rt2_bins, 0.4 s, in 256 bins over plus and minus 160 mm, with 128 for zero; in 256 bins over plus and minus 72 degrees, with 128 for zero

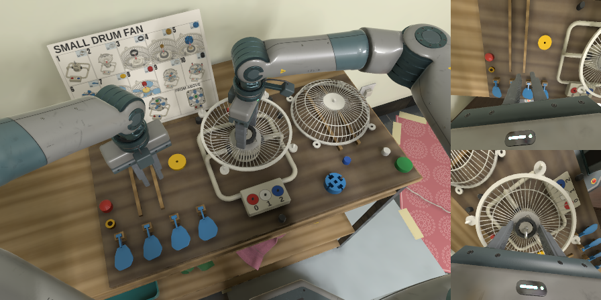R 599 23 120, 0 0 -100, -75 67 0, 69. L 539 289 150, 0 0 -100, 21 -98 0, 24. Base. Camera 149 220 849, 49 -15 -86, -33 -94 -2

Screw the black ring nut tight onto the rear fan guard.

0 128 128 128 128 128 139 117 128 128 128 128 128 128 206 128 128 128
